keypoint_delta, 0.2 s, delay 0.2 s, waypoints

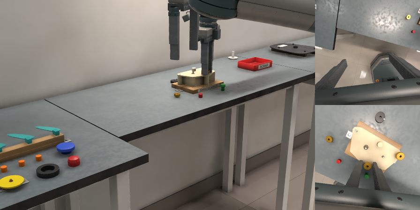R 182 419 1585, 0 100 0, 49 0 87, 30. L 75 262 1216, 0 100 0, 44 0 90, 128. Camera 491, 0 33 94, 100 1 0

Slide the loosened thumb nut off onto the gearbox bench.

R500498500479500525523500475 L500500500500500500500500500
